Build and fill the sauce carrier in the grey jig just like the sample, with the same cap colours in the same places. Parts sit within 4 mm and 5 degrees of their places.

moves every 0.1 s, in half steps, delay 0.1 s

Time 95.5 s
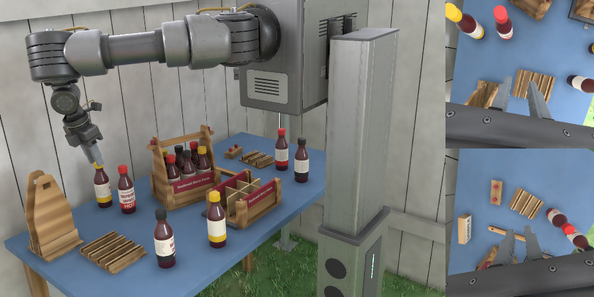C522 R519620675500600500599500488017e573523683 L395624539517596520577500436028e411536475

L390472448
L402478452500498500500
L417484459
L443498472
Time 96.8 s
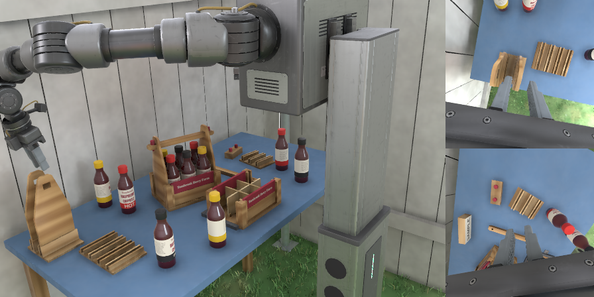C522 R519620675500600500599500488017e573523683 L367620526517596520577500437028e410534486

L501500502
hold
hold
L502516499
L502534499498498501500
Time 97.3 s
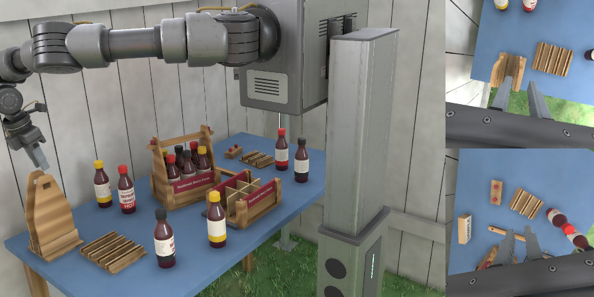C522 R519620675500600500599500488017e573523683 L368621526517596520577500437028e410535486

L502548499
L500554500
L500558500
L500556500
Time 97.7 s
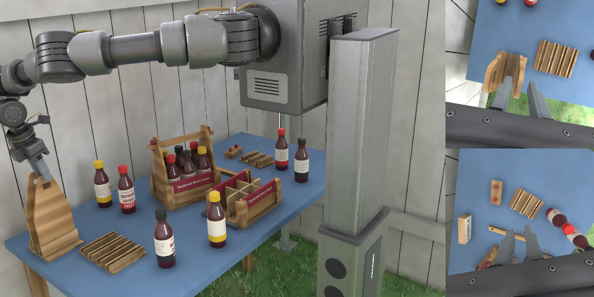C522 R519620675500600500599500488017e573523683 L368631526516597520578500437028e410541489

L500548500
L500536500
L500520500
hold
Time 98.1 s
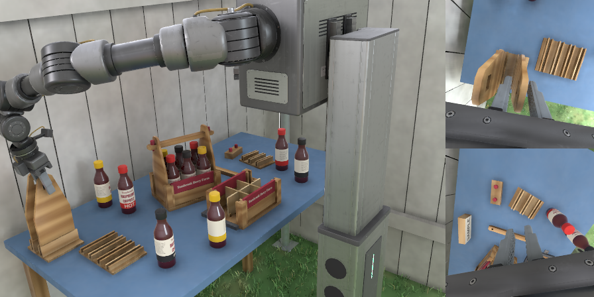C522 R519620675500600500599500488017e573523683 L368639526516597520578500437028e410546491

hold
L500500500501500502472
L500500500
hold
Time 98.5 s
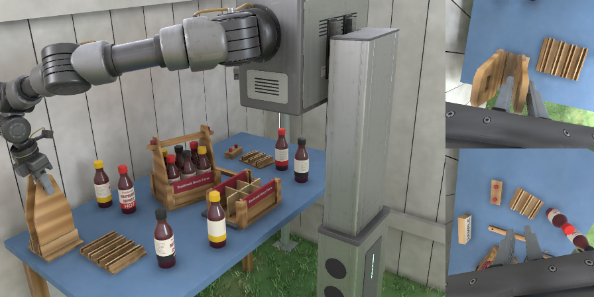C522 R519620675500600500599500488017e573523683 L368639526516597520578501437008e410546490

hold
hold
hold
L500482500
L500464500
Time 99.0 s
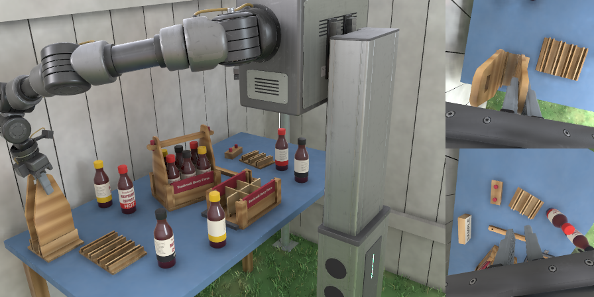C522 R519620675500600500599500488017e573523683 L368638526516597520578500437008e410546490

L499452498
L502448499
L506448501500502500500
L513450505500504500500
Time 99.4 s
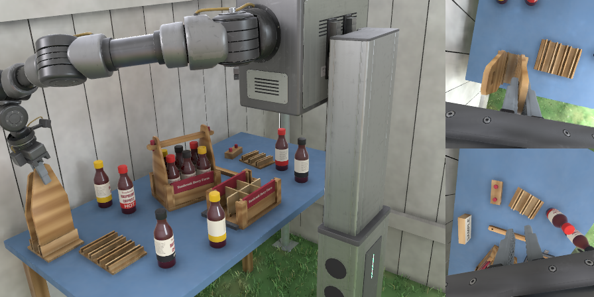C522 R519620675500600500599500488017e573523683 L368629526515597520578501437008e410540486

L539458517500512500500
L569468525503522500500
L599478535504530502500e508478445
L619482543505536504500
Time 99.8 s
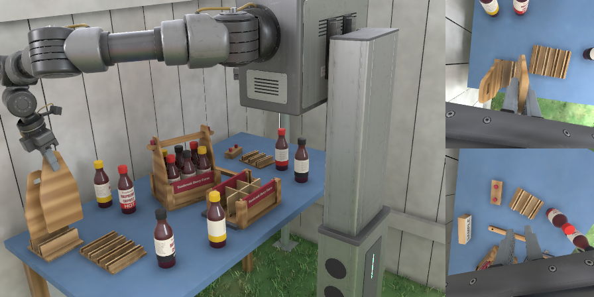C522 R519620675500600500599500488017e573523683 L380622531517597519568502427008e411535477

L630484548507538503500
L630484548507540503500
L628486549506540501500
L626488550506540501500
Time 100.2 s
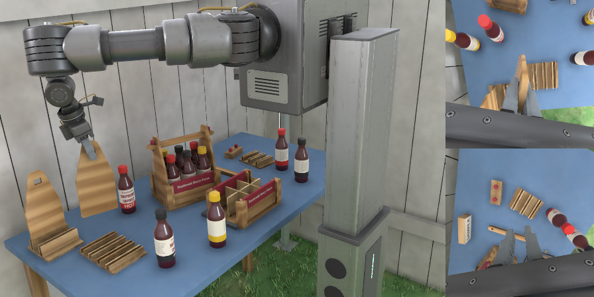C522 R519620675500600500599500488017e573523683 L406619540519597517546507412008e411533473

L628488549507538500500
L630486548507540500500e493496539
L630486548507540500500e495492555
L630486548506540501500
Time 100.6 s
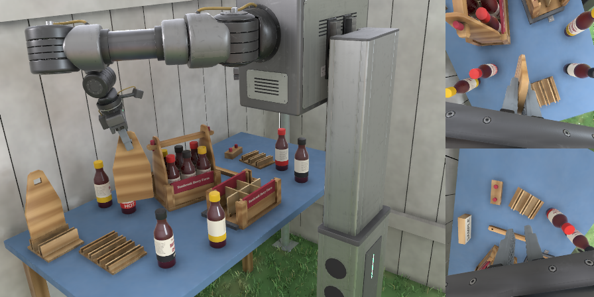C522 R519620675500600500599500488017e573523683 L431616550522596516520512403008e410533480

L631486549506540498500
L629486550506540498500
L628488549506538498500
L626488546506538498500
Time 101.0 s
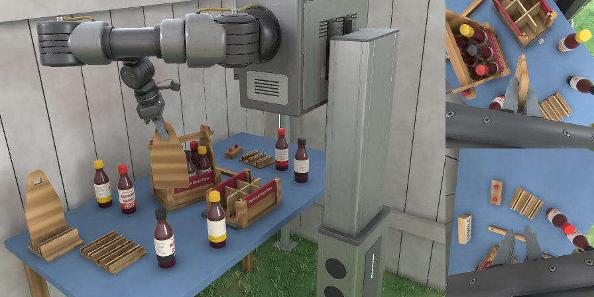C522 R519620675500600500599500488017e573524683 L457614560526596514493516401008e410533499

L628492546506540498500e522502624
L628496546506540498500e531504630
L628498546506540498500e543504634
L628498546507538495500e552508628
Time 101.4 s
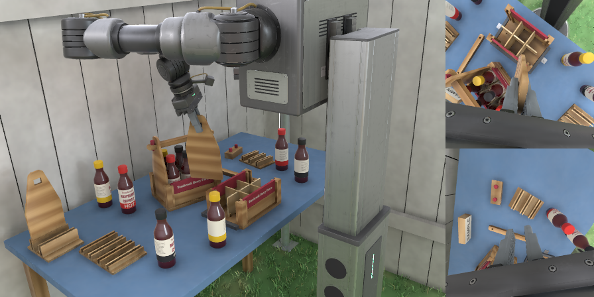C522 R519620675500600500599500488017e573524683 L483613569530595509466520408008e416534525

L628498546507538495500e565506626
L625500544507538495500
L611502539505534497500
L594504532505528497500
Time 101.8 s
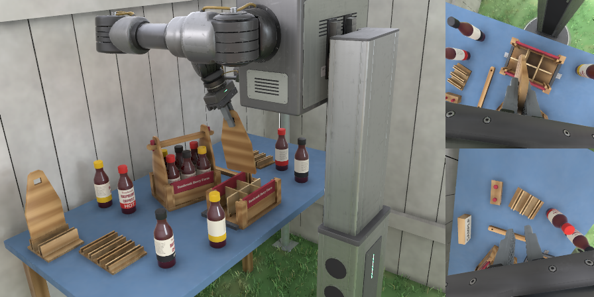C522 R519620675500600500599500488017e573523683 L508613579534594504444524420008e430536550

L562510522503520498500
L533514511502512499500
L512512504
hold
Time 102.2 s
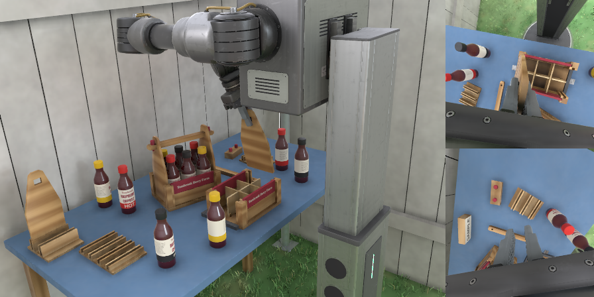C522 R519620675500600500599500488017e573523683 L517616582535593502437525427008e437539557

hold
hold
hold
hold
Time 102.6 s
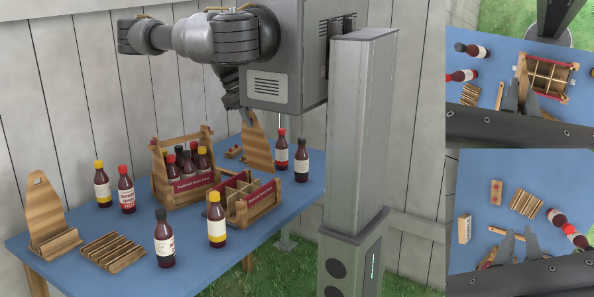C522 R519620675500600500599500488017e573523683 L517616582536593502437526427008e437539557

hold
L498498497
hold
hold
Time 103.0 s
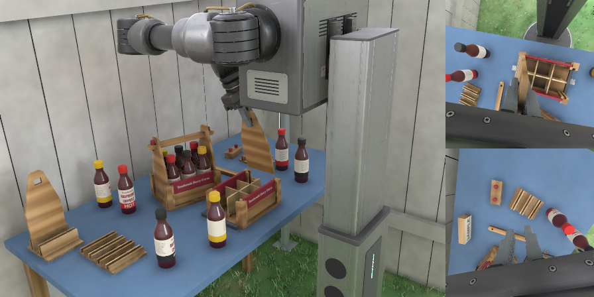C522 R519620675500600500599500488017e573523683 L517616582536593502437526427008e437539557

hold
L500508500
L500514500502500499500
L500518500
L500514500
